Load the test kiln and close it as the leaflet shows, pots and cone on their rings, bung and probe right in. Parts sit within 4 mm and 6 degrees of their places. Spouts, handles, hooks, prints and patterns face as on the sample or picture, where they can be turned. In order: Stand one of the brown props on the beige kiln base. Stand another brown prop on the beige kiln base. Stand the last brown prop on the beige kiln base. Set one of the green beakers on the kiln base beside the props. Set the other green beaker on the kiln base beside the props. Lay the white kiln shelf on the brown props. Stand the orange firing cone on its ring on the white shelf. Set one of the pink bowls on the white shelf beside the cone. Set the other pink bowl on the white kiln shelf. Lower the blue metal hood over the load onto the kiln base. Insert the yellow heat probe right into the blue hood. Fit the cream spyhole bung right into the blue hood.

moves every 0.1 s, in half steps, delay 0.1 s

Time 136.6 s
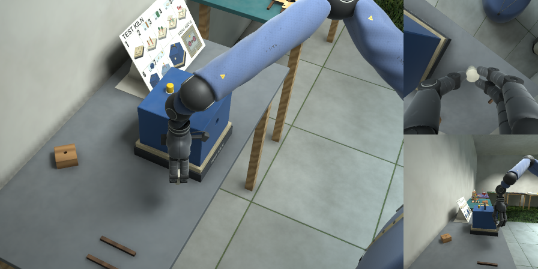C547 R503801490500600500508500400019t500480676i515522678m485520678e600672529

B475493500
Rt500520492i500483494m500483494 B484496499
hold
hold
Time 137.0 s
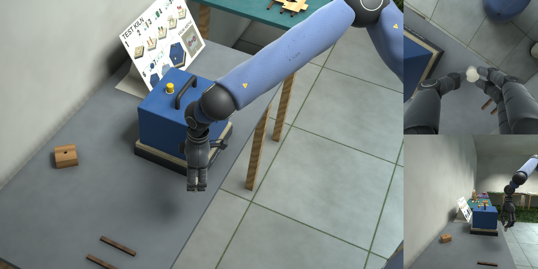C547 R514801484500600501508501400019t500480676i515522678m485520678e611672524

hold
hold
hold
hold
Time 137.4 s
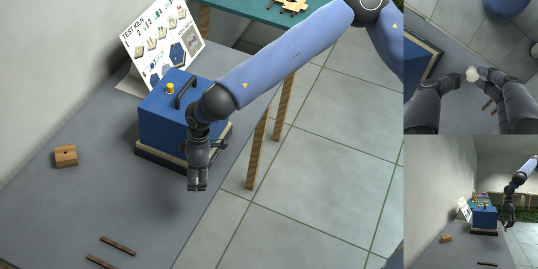C547 R514801485500600500508500400019t500480676i515522678m485520678e611672524

hold
R508500507502498505500
R515500515505498513500
R527500524511496522500
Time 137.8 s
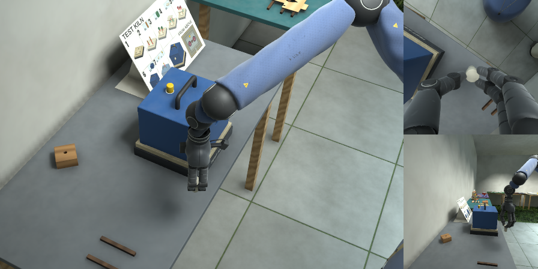C547 R514801485498600501509501400019t500480676i515522678m485520678e612672524

R533500531513494527500
R536500534514494529500
R537500537516494530500e554470533
R537502537518494531500e550472525
